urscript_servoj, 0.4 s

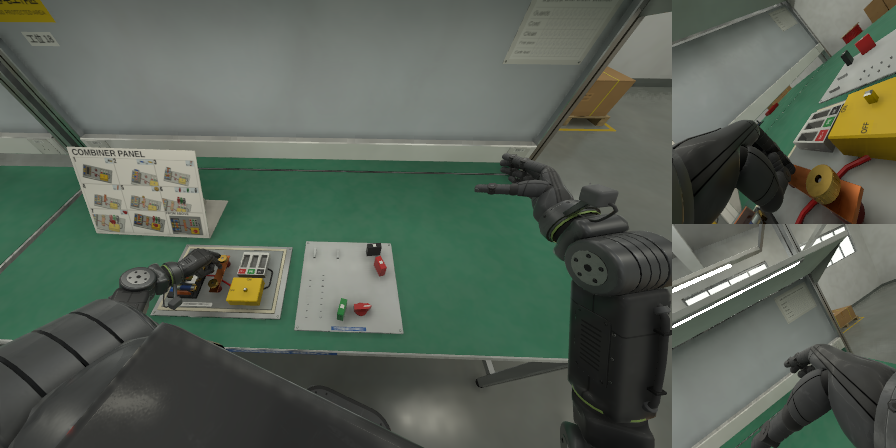R joints 23 24 -10 130 32 -60 85, 538 -108 1282, 42 87 -26, 91 -41 9, 81, tips 13 -10 103, 18 89 104, 3 90 105, -11 90 102, -24 88 86. L joints -29 28 38 87 101 -50 -80, 332 494 905, 40 -11 -91, -88 24 -41, 0, tips 17 -37 67, 15 -38 104, 5 -37 63, -8 -33 56, -19 -33 50. Torso joints 883. Base. Camera 123 29 1548, 59 23 -77, 37 -93 0
servoj([0.3929, 0.4217, -0.1782, 2.2645, 0.5548, -1.0496, 1.4760]) # right
rq_move(0) # right
set_thumb([0.013, -0.010, 0.103]) # right
set_index([0.018, 0.089, 0.104]) # right
set_middle([0.003, 0.090, 0.105]) # right
set_ring([-0.011, 0.090, 0.102]) # right
set_little([-0.024, 0.088, 0.086]) # right
servoj([-0.5146, 0.4813, 0.6625, 1.5144, 1.7574, -0.8790, -1.3942]) # left
rq_move(255) # left
set_thumb([0.017, -0.037, 0.067]) # left
set_index([0.015, -0.038, 0.104]) # left
set_middle([0.005, -0.037, 0.063]) # left
set_ring([-0.008, -0.033, 0.056]) # left
set_little([-0.019, -0.033, 0.050]) # left
set_torso([0.883])
set_base([0.000, 0.000, 0.0000])

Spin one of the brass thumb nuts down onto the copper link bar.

servoj([0.3940, 0.4212, -0.1789, 2.2620, 0.5548, -1.0488, 1.4754]) # right
servoj([-0.3865, 0.5673, 0.6375, 1.3367, 1.7756, -0.9257, -1.4303]) # left
set_thumb([0.017, -0.037, 0.068]) # left
set_index([0.014, -0.040, 0.104]) # left
set_little([-0.018, -0.033, 0.051]) # left
set_base([0.000, 0.000, -0.0006])
